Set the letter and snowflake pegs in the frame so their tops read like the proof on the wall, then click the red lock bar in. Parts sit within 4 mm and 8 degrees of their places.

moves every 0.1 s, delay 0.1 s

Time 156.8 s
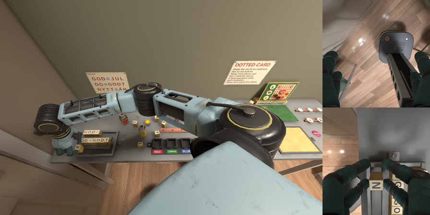C551 R404631302477597499497500600017t519484631i519517631m481517631r481482631e491574319 L415575223500600500569500572112t519566631i519434631m481434631r481566631e402540150 E454550

Rm500490496
hold
Rm500489496
R501500500r500511496
R501501500
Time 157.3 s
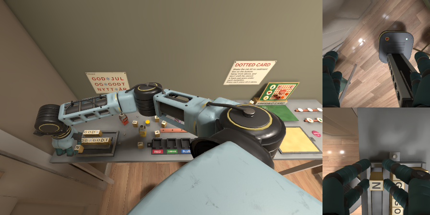C551 R404631302476597499497500600017t519484631i519517631m481518631r481482631e492574320 L415575223500600500569500572112t519566631i519434631m481434631r481566631e403540150 E454550

R501504500
R501508500r500512496
R501512500
R500513500m500488496
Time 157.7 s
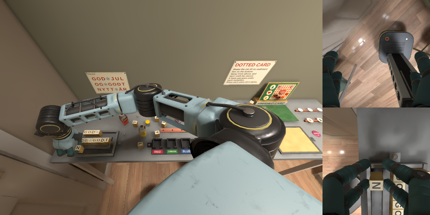C551 R404633302476597499497500600017t519484631i519517631m481518631r481483631e491574319 L415575223500600500569500572112t519566631i519434631m481434631r481566631e403540150 E454550

R498511500
R496507500
R496503499
R497501499
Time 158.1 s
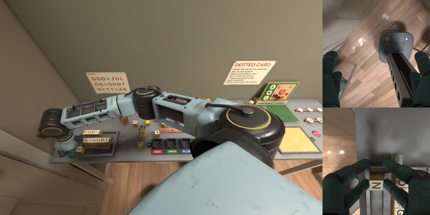C551 R403637302476597499498500600017t519484631i519517631m481518631r481483631e491576318 L415575223500600500569500572112t519566631i519434631m481434631r481566631e403540150 E454550

Rm500487497
Rr500513496
hold
Rm500487496
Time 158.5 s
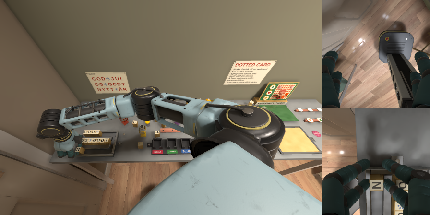C551 R402637301476597499497500600017t519484631i519517631m481518632r481483631e490576317 L415575223500600500569500572112t519566631i519434631m481434631r481566631e403540150 E454550

hold
Rm500486495r500513495
hold
hold
R502499500m500486494
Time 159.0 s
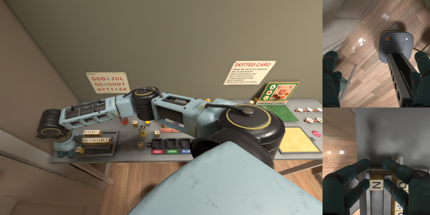C551 R402637301476597499497500600017t519484631i519517631m481518632r481483631e490576317 L415575223500600500569500572112t519566631i519434631m481434631r481566631e403540150 E454550

hold
hold
Rm500486494
hold
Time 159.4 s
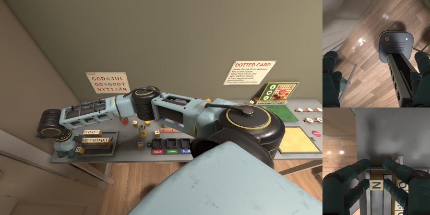C551 R402637301476597499497500600017t519484631i519517631m481517631r481483631e490576317 L415575223500600500569500572112t519566631i519434631m481434631r481566631e403540150 E454550

hold
Rt500492500i500507500m500493495r500506495
Rm500495496r500504496
Rt500494500m500496496r500503496
